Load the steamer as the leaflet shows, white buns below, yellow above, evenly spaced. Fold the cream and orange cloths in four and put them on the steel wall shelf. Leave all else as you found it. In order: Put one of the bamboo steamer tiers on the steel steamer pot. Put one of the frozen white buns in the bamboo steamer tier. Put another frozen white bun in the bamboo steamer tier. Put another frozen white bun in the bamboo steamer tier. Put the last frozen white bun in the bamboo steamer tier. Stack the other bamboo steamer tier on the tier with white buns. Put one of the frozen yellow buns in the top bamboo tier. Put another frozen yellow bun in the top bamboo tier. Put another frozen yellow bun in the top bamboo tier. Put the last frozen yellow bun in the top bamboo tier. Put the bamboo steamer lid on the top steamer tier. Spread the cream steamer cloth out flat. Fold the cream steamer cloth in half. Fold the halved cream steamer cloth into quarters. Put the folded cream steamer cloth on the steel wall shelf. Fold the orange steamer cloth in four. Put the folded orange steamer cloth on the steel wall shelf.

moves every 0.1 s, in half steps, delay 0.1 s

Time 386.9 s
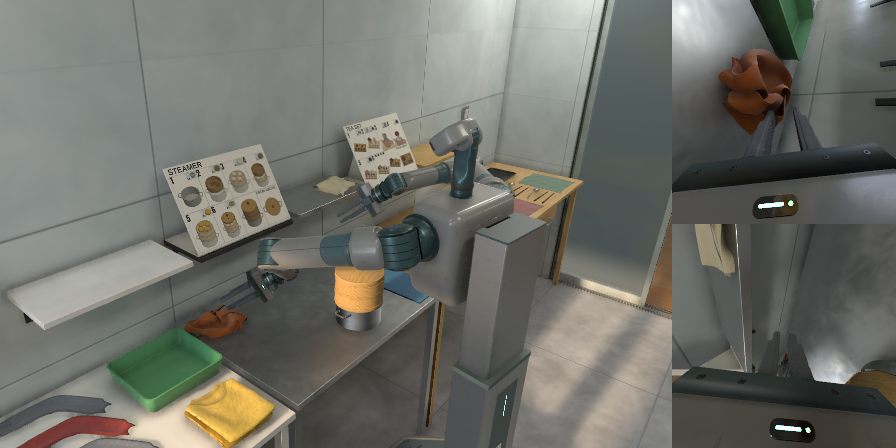C524 R505710731423561518552577462015e635663751 L397772670413545480456411490034e453690614

L486506496e506502505
L488504495e505502503
L491504497
L492502496
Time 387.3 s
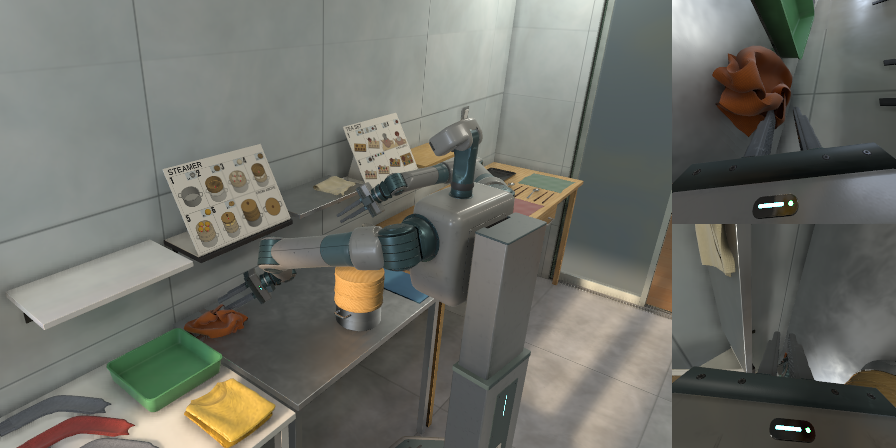C524 R505710731423561518552577462015e635663751 L394773670413545480456411490034e454691615

hold
hold
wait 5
L499496496
hold
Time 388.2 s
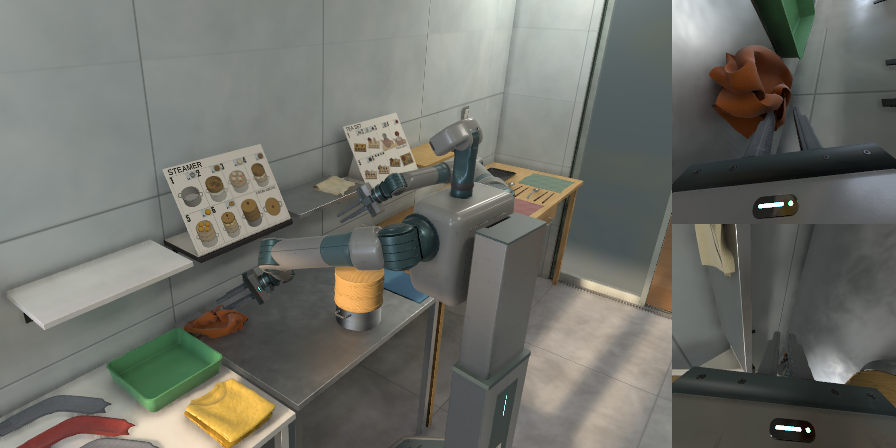C524 R505710731423561518552577462015e635663751 L393774669413545480456411490034e454691615

hold
L501498497
hold
L504498499
L505496503
